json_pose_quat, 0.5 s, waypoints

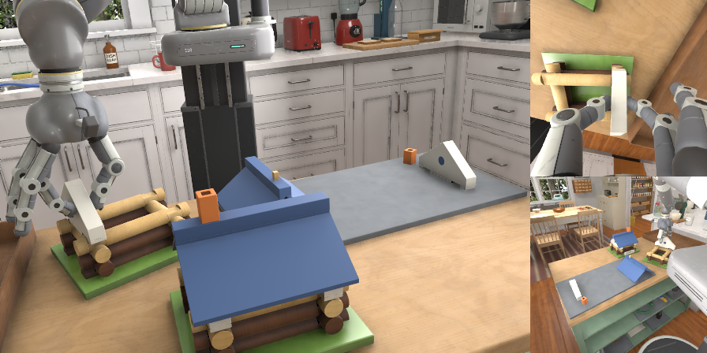R 682 -156 134, 3 -6 -100, 60 -80 6, 18, tips 0 -22 175, 30 94 176, 0 19 177, -30 95 176. Base. Camera 1346 147 410, -93 -1 -36, 2 100 -7
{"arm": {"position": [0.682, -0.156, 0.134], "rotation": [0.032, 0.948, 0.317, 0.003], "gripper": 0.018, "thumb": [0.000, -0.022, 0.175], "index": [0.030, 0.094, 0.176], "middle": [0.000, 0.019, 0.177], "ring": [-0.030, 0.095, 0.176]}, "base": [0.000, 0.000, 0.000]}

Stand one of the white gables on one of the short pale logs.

{"arm": {"position": [0.682, -0.156, 0.123], "rotation": [0.033, 0.948, 0.318, 0.002], "gripper": 0.003, "thumb": [0.000, 0.004, 0.163], "middle": [0.000, -0.018, 0.157], "ring": [-0.030, 0.094, 0.177]}}
